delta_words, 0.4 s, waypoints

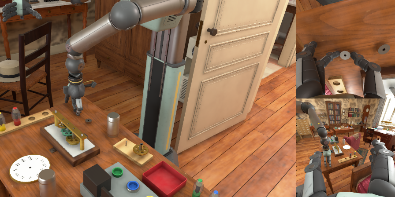R -535 434 1332, 35 7 -93, -93 -8 -35, 126, tips 0 -75 145, 23 74 147, 0 74 147, -23 74 147. L -249 774 1106, 0 100 1, 49 1 -87, 26, tips 0 21 144, 23 -78 145, 0 -22 146, -23 -87 141. Base. Camera 791, 5 52 85, 99 -10 0

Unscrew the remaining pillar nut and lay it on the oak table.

R right 0 L down 1 open 17t500511501i500481488m500495501r500486489 B500500500
